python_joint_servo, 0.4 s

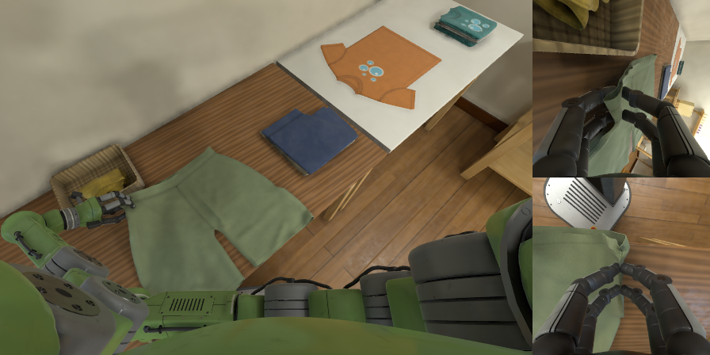R joints -85 1 46 40 34 -98 -17, 104 275 51, -6 9 -99, -66 74 10, 0, tips 18 -7 148, 18 5 146, -18 4 146, -18 -7 147. L joints 56 12 32 27 87 -116 100, 454 411 71, 46 -66 -60, 33 -50 80, 0, tips 18 4 144, 18 -12 144, -18 -8 141, -18 7 140. Torso joints 829. Base. Head -5 62. Camera 96 -2 856, 47 -4 -88, -9 -100 0
right.servo_j([-1.486, 0.009, 0.796, 0.706, 0.589, -1.715, -0.295])
right.gripper.move(0.000)
right.move_thumb(0.018, -0.007, 0.148)
right.move_index(0.018, 0.005, 0.146)
right.move_middle(-0.018, 0.004, 0.146)
right.move_ring(-0.018, -0.007, 0.147)
left.servo_j([0.971, 0.216, 0.556, 0.471, 1.526, -2.020, 1.745])
left.gripper.move(0.000)
left.move_thumb(0.018, 0.004, 0.144)
left.move_index(0.018, -0.012, 0.144)
left.move_middle(-0.018, -0.008, 0.141)
left.move_ring(-0.018, 0.007, 0.140)
torso.move(0.829)
base.move(0.000, 0.000, 0.000)
head.move(-0.088, 1.082)

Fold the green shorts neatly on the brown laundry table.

right.servo_j([-1.477, -0.033, 0.819, 0.744, 0.600, -1.704, -0.311])
right.move_thumb(0.019, 0.025, 0.128)
right.move_index(0.018, -0.032, 0.119)
right.move_middle(-0.018, -0.034, 0.118)
right.move_ring(-0.018, 0.032, 0.118)
left.servo_j([0.956, 0.183, 0.594, 0.491, 1.522, -2.023, 1.775])
left.move_thumb(0.018, -0.009, 0.136)
left.move_index(0.018, 0.003, 0.137)
left.move_middle(-0.018, 0.005, 0.135)
left.move_ring(-0.018, -0.005, 0.134)
